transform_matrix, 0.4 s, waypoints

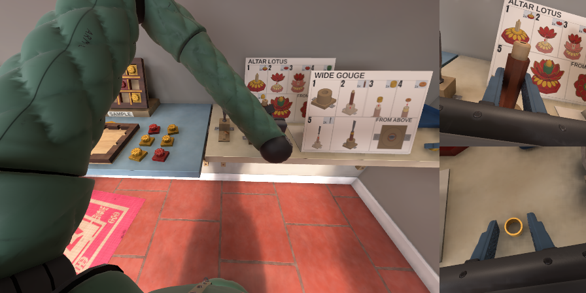R 732 -768 18, 71 12 -69, 17 -99 0, 44. L 682 -64 129, 99 13 0, 13 -99 0, 27. Base. Camera 142 9 412, 74 14 -66, 18 -98 -1
right matrix: 0.683 0.166 0.711 0.732 0.114 -0.986 0.121 -0.768 0.721 -0.002 -0.693 0.018; gripper: 0.044
left matrix: 0.002 0.133 0.991 0.682 0.001 -0.991 0.133 -0.064 1.000 0.000 -0.002 0.129; gripper: 0.027
base: 0.000 0.000 0.000

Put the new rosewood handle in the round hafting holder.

right matrix: 0.683 0.165 0.711 0.731 0.114 -0.986 0.120 -0.769 0.721 -0.001 -0.693 0.017
left matrix: 0.004 0.136 0.991 0.683 -0.004 -0.991 0.136 -0.064 1.000 -0.005 -0.003 0.093; gripper: 0.017
